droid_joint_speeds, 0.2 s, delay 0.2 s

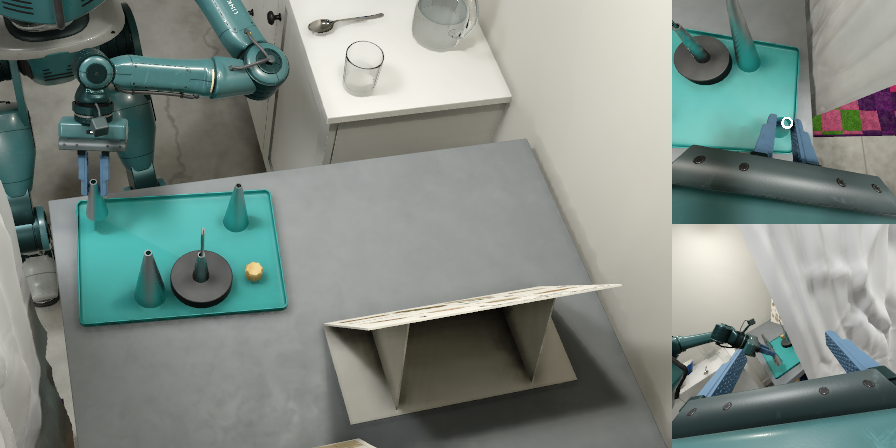R joints -14 42 48 123 -57 73 -35, 358 -324 290, 57 82 -7, 80 -57 -17, 110. L joints 67 20 -78 122 -142 95 73, 423 -12 115, 55 -18 -82, -31 -95 0, 21. Torso joints 379. Base. Camera 1453 -144 1530, -49 30 -82, 35 93 13

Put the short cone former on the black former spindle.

[0.00, -0.01, 0.00, 0.00, 0.00, 0.00, -0.01, 0.00, 0.36, 0.13, 0.31, -0.24, 0.41, 0.16, -0.05, 0.90, 0.002, 0.000, 0.000, 0.00]
